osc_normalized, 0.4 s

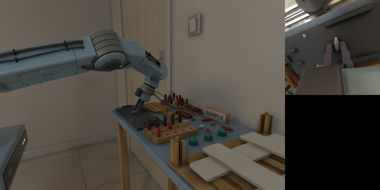R 621 171 25, -50 5 -86, 11 99 0, 18. Base. Camera 342 -554 278, 38 90 -23, 92 -40 -4

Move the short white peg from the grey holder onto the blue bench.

[0.000, 0.001, 0.000, -0.014, 0.001, 0.000, 0.99, 0.000, 0.000, 0.000]
